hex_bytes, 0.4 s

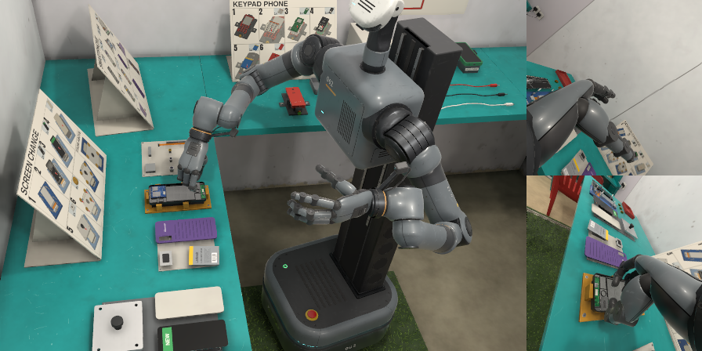R -123 1113 1148, -7 100 -2, -32 -4 -95, 11, tips 17 25 108, 25 63 109, 6 43 75, -13 41 67. L 155 784 825, -86 -10 50, 50 1 87, 96, tips 17 13 122, 29 -106 124, 6 -107 125, -18 -107 121. Base. Camera 1164, 5 68 73, 100 -7 0

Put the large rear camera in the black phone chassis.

6D17307CE70879BB3DEE880D8187F48087CD7F38007FD7E18008027E1800800800800800800000800800800800800800800800800800800800800800800
